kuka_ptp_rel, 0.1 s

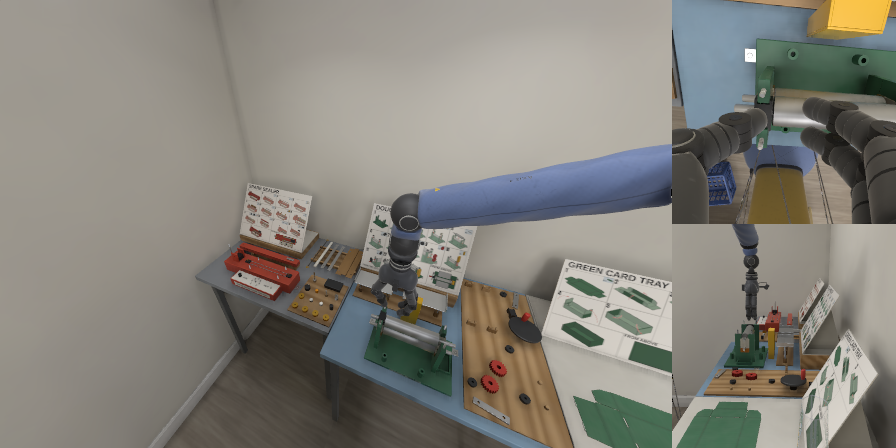R joints 105 13 -114 112 -67 6 -85, 633 60 198, 1 -2 -100, 4 -100 2, 31, tips 0 -27 177, 15 26 178, -15 27 178. Torso joints 794. Base. Camera 138 35 828, 75 35 -56, 42 -91 0

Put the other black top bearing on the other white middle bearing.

PTP_REL {A1 0.08, A2 1.60, A3 -0.92, A4 -0.56, A5 0.41, A6 -0.03, A7 -2.42}
GRIP(30.2)
SET_torso({t1 0.9})
